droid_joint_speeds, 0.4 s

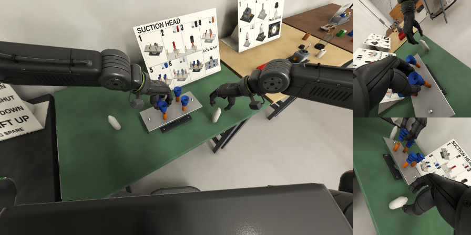R joints 106 72 -114 127 88 -43 0, 431 -195 104, 0 0 -100, 59 81 0, 38, tips 13 14 104, 20 65 105, 5 65 105, -9 34 55, -18 33 50. L joints 109 42 -110 126 80 -42 30, 417 25 142, -1 -1 -100, -49 87 0, 20, tips 13 -20 104, 20 -55 106, 5 -51 105, -8 -36 47, -18 -36 43. Torso joints 702. Base. Camera 123 -5 509, 54 -4 -84, -7 -100 0

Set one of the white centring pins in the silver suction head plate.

[0.00, 0.00, 0.00, 0.00, 0.00, 0.00, 0.00, 0.53, 0.000, 0.000, 0.000, 0.000, 0.000, 0.000, 0.000, 0.000, 0.000, 0.000, 0.000, 0.000, 0.000, 0.000, 0.000, -0.06, 0.00, -0.03, 0.00, -0.09, 0.03, 0.03, 0.94, 0.000, 0.000, 0.000, 0.000, 0.000, 0.000, 0.000, 0.000, 0.000, 0.000, 0.000, 0.000, 0.000, 0.000, 0.000, 0.000, 0.000, 0.000, 0.000]
